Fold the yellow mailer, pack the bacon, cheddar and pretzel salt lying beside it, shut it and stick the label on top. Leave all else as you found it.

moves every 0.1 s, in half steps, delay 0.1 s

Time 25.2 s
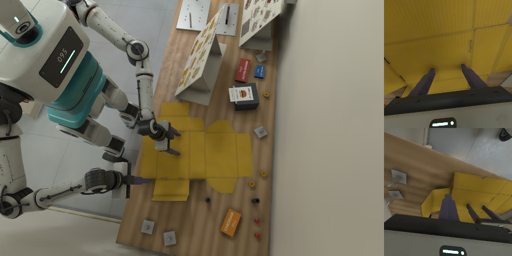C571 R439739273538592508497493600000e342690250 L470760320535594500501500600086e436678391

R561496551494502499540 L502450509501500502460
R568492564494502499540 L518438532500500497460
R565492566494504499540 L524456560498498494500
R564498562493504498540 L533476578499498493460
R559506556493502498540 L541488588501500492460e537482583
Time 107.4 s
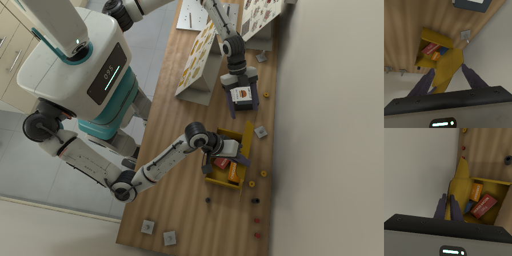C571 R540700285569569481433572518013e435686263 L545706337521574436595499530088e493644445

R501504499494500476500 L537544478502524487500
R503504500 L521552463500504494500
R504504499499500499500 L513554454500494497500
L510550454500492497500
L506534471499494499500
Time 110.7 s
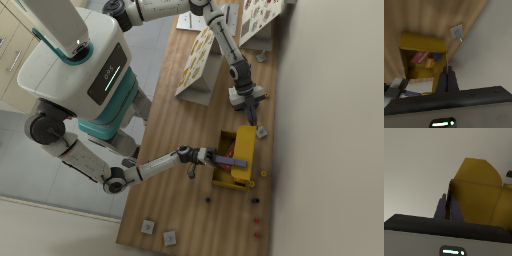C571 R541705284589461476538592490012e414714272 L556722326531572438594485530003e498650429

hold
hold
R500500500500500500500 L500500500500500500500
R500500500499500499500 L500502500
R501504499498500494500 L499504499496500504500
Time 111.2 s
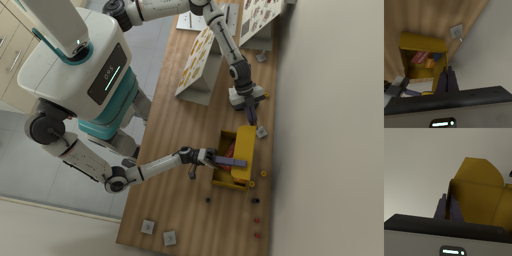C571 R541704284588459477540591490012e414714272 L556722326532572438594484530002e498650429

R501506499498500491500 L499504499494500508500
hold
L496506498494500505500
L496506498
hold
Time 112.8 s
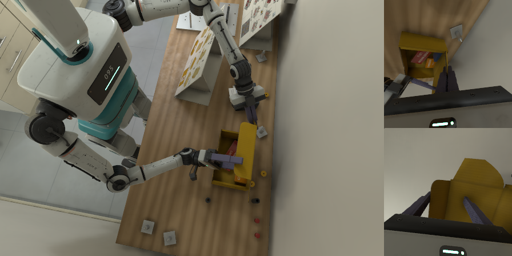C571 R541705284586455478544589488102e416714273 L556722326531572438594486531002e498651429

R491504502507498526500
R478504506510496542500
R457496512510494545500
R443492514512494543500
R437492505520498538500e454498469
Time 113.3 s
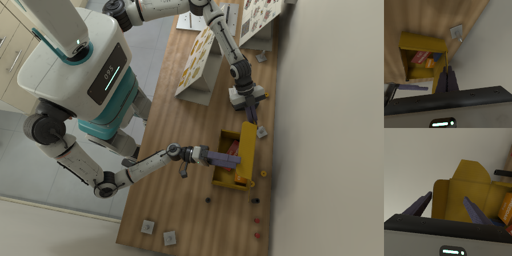C571 R534705286596485478515599497102e404717267 L556722326531572438594486531002e498651429

R445496492532500536500e472488469
R466504477542502532500
R485510462552504529500
R497514454559506528500
R499514453562506528500
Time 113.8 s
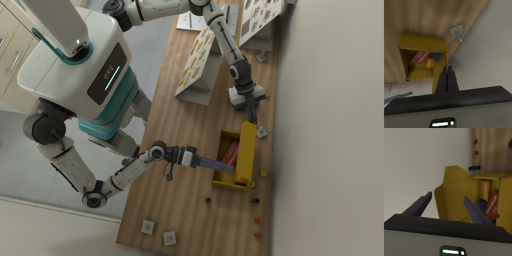C571 R524705280595523480485592535102e397713258 L556722326531572438594486531002e498651429

R500512455563506529500
R500512455561506529500
R501510459555502529500
R505512461549494528500
R514514458542484529500
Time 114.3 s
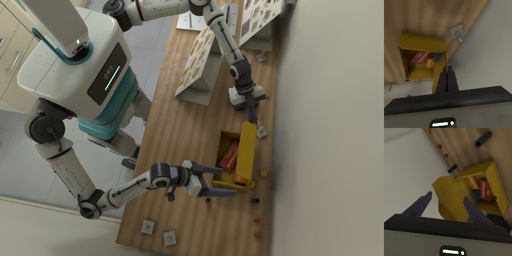C571 R524708268584554499467553578102e401704249 L556722326531572438594486531002e498651429

R521514457535476528500
R524512460524470521500
R526514466515464516500
R529514472508464512500
R528516480504470510500
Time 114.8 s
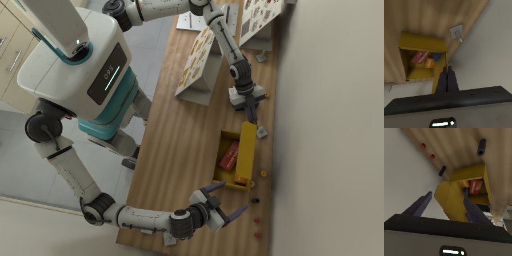C571 R530711257566567535437523574102e413691246 L556722326531572438594486531002e498651429

R528520486502476509500
R529522496501480507500
R534530518
R543538537499502501500
R546542542500506500500
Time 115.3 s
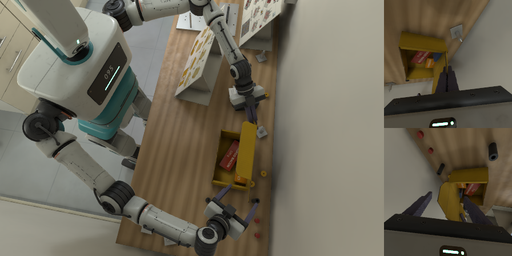C571 R538717258554569548423517562102e432677254 L556722326531572437594486531002e498651429

R540534536500506500500
R523520520
hold
hold
hold
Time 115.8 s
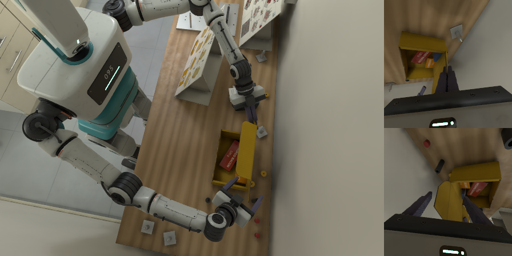C571 R545723265555569546425517564102e438677261 L556722326531572437594486531002e498651429

hold
hold
R501502499
hold
R503500500
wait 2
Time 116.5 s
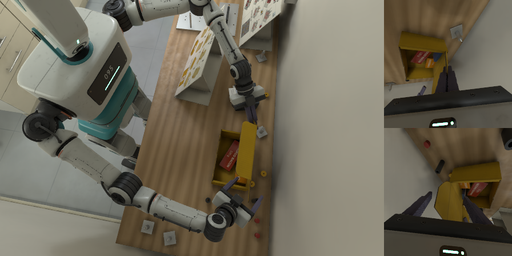C571 R545723265555569546425517564102e438677261 L556722326531572437594486531002e498651429

hold
Le500496497
Le501482492
Le501480489
hold
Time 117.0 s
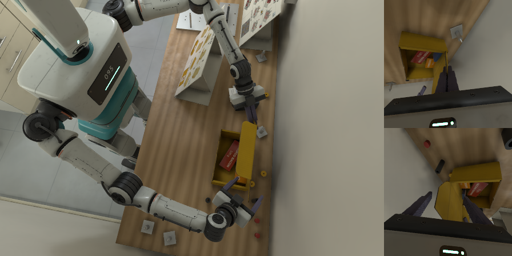C571 R545723265555569546425517564102e438677261 L556722326531571437594486531002e498648428

hold
hold
R499500499500502500460
R497500500500504500460 L497504497496500501500
R497502500501504501460 L497504497494498500500
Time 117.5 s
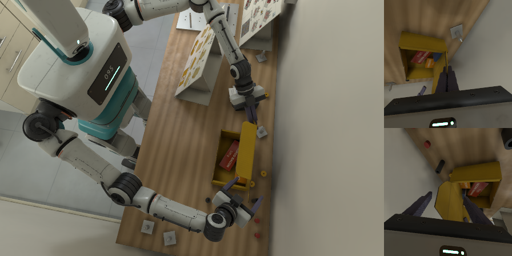C571 R545723265556569545426517565102e438678261 L556722326531572437594486531002e498645427

R497500500503504500500 L497504497494498500500
R497500500501504499460 L499504496496498498500
R497502500500506500460 L502502496496498498500
R499502499501506501460 L502502496496496498500
R499502501501508501460 L503502497494492500500
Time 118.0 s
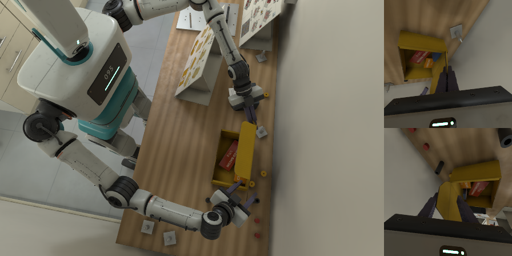C571 R544723264558569543429517568047e434682259 L556722326534570438593484533002e498643426

R500500503503514500464 L503502497496486501500e497472481
R500500500504520502500 L502502496496480501500e496468474
R500500497505528503500 L497502497497474505500
R500498500508536506500 L497502497495468507500e504520504
R501498501509540508500 L502502496495462507500
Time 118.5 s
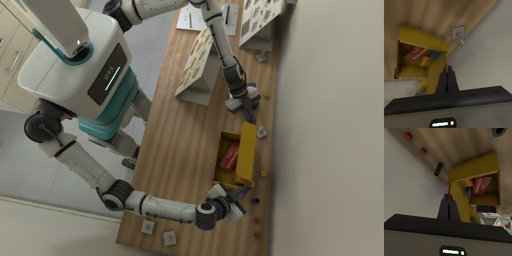C571 R544723265564568534443513581002e428688256 L556722325543570443586488550002e497636421

R501498504509540508500 L504502499495460507500
R500500503508540509500 L504500496495460507500
R500500503508540509500 L503500495497460505500
R500500503509542510500 L503500495500460506500
R500498503508542512500 L502500496500460506500
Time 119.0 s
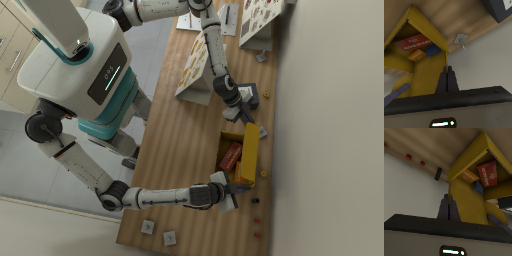C571 R544723266571570512478506597002e424694256 L556722324557572459561497579002e499643419

R500498506506542510500 L502500496500458506500
R500498506506542510500 L503502495500458503500
R497498505505540509500 L500502494501462501500
R494500505504534504500 L496502496500466497500
R488502505503526495500 L489506496499474487500
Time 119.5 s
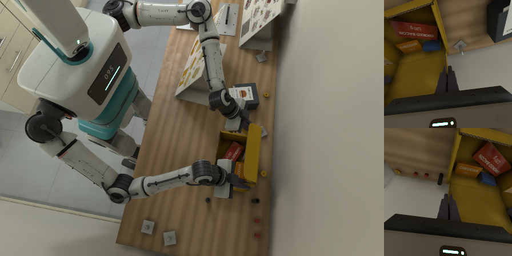C571 R544723267567573487517502598002e428695262 L556721322563576482527501596002e498645405

R478506506501518483500 L479510500496484474500e495504470
R468508507497510473500 L471512504495492464500
R464510505496504469500 L469516504494498460500
R464514505494502466500e420550491 L467520505494500457500
R464514505492502464500 L467522505493500456500
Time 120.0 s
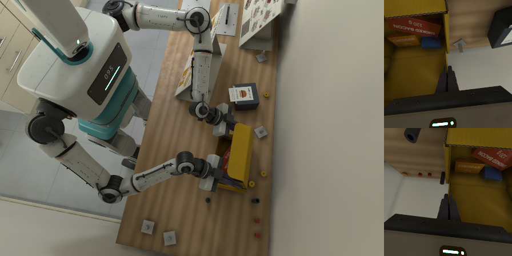C571 R537725268582552475530499596002e415707263 L549723322582555484517503599002e497648399

R466516506492500464500e459524502 L470524505494500457500e492570473
R470518505492500464500e424548532 L471526507494502457500e488592481
R471518504491496465500 L473526505495502459500e484598488
R473516505491496468500 L476526506497502463500e479592492
R480510504493498471500e453546598 L480524504498502467500e476582494
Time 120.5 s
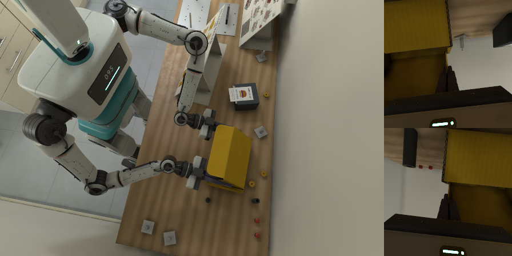C571 R529730269595515472528498596002e393722270 L541728323596517478521505598002e495668394

R486512505497498481500e470536596 L487518503501500477500e480558496
R491508505 L496510504502498490500
L500506503
hold
hold
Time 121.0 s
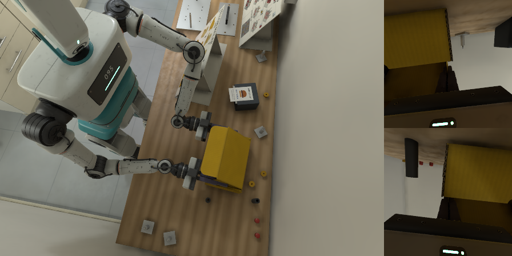C571 R526732269596503472528499596002e386729288 L539730324597504477523504597002e492679394

L501506501e497496487
Le496484471
Le496474466
Le495476467
hold
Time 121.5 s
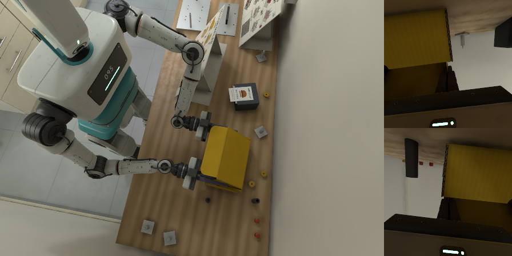C571 R526732269596503472528499596002e386729287 L539731324597504477523504597002e492675390

hold
L500500500500500500500
hold
hold
hold
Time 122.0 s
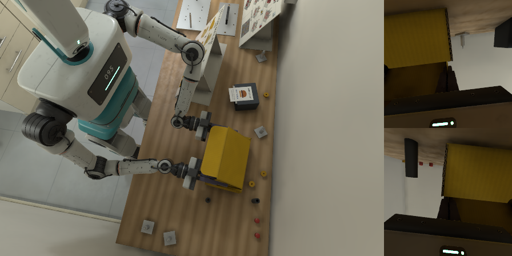C571 R526732269596504472528498596002e386729287 L539730324597504477523505597002e491673388

L500500500500500500500
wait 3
L500500500500500500540
L500500500500500500540
L500500500500500500540
L500500500500500500540
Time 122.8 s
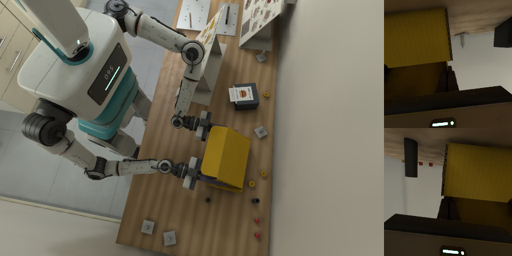C571 R526732269596504473528498596002e386729286 L539730324597505477523505597009e492673388

hold
hold
hold
L500500500
hold
L477502504511500509500e506496513
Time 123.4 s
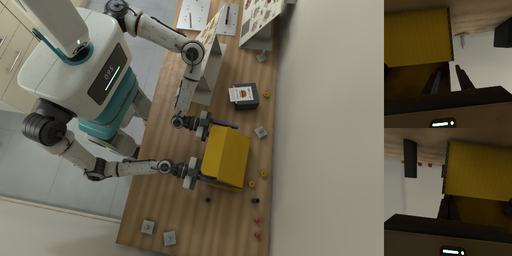C571 R526732270596505474527498596002e386729285 L539730324597505477523505597049e492673388

L443508514524504527500e519492545
L420504518527506540500e522482555
L410494519527506543500e518466535
R500498500 L408478520532508533500e512458513
L414458520536512519500e509446498
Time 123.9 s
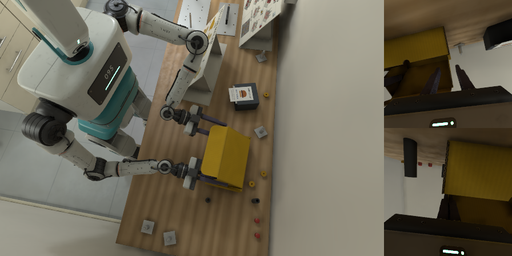C571 R526732270596505473527498596002e386729285 L523731327591534477527492596049e495669397

L428440518536516508500e501432480
L440428513538518498500e498428470
L463424495543522497500e493422477
L493424471548526500500
L516432451555532502500
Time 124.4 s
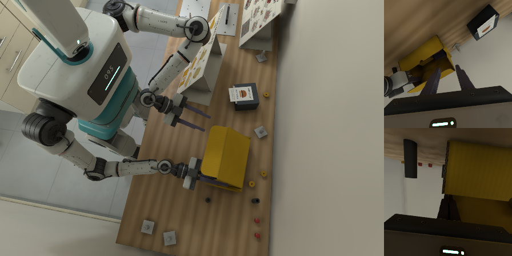C571 R526732270596505473527498596002e386729285 L504715330584549478544462582049e496651394

L525444438561538505500
L526462436556538506500
L523482442548538506500e488474487
L520500447547540504500e490490482
L519510446548542506500
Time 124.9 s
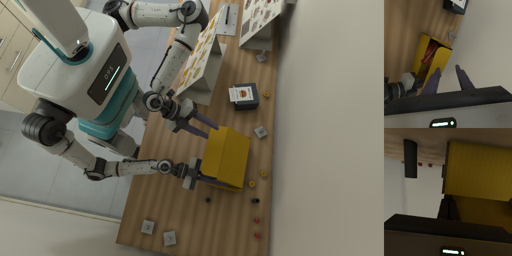C571 R526732270596505473527497596002e386729285 L510702315575563480566433534049e492634391

L519516449545538506500
L517522456541534504500
L513534470528526502500
L508546485511514501500
L504538496503504500500
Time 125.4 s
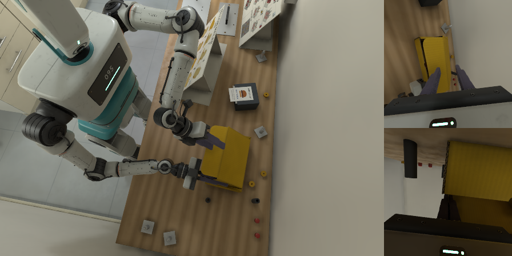C571 R526732270596505473527498596002e386729285 L515708302565574484572433484049e489635382

L503518500
hold
hold
R500496500500500497514
hold
hold
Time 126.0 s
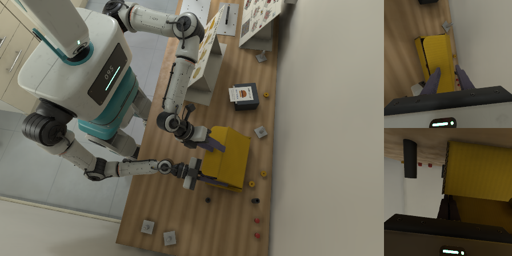C571 R526732270596505473527497596002e386729285 L516713302565574484572433482049e489638381

hold
hold
hold
hold
R476500506497500500500
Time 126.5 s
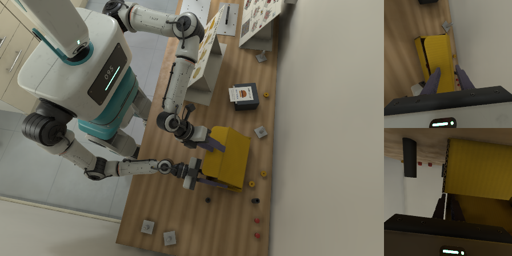C571 R526732270596504473527497596016e386729286 L516713302565574484572433482048e489638381

R440498513497498500500
R418496516499498501500
R417496515497496503500
R442494504501494510500e445472429
R471496483507494523500e489446370
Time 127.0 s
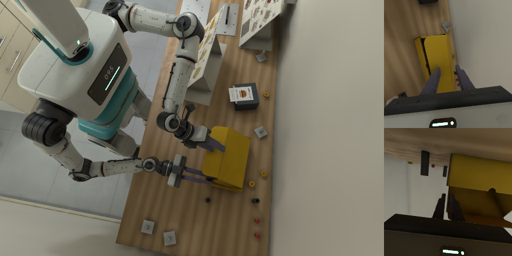C571 R509731273597506476524499597016e370729284 L516713302565574484572433482048e489638381

R490502471509492532500
R502508469512490538500
R512510471514486543500
R519510473517484546500
R530514479523484547500
